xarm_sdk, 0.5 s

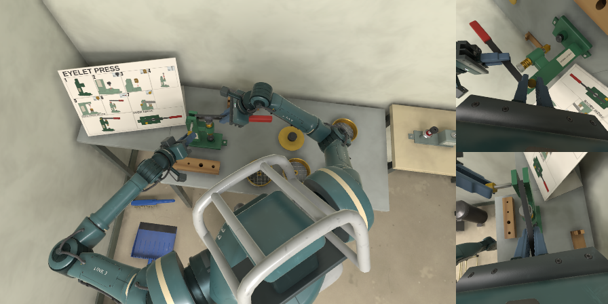R 478 -130 1024, 28 47 -84, 86 -51 1, 10. L 472 5 1026, 41 -77 -48, 45 63 -63, 17. Base. Camera 77 81 1999, 28 -16 -95, -48 -88 1
right.set_servo_cartesian([478.4, -129.8, 1023.9, 179.6, -33.2, 59.7])
right.set_gripper_position(76)
left.set_servo_cartesian([472.5, 4.5, 1026.4, -127.6, 37.4, -177.3])
left.set_gripper_position(128)
base.move(0.0, 0.0, 0.0)

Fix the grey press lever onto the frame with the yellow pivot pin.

right.set_servo_cartesian([475.9, -117.9, 1023.0, 179.5, -32.5, 55.0])
right.set_gripper_position(0)
left.set_servo_cartesian([472.5, 4.7, 1026.5, -127.6, 37.4, -177.3])
left.set_gripper_position(4)
base.move(-0.1, 0.2, 0.0)
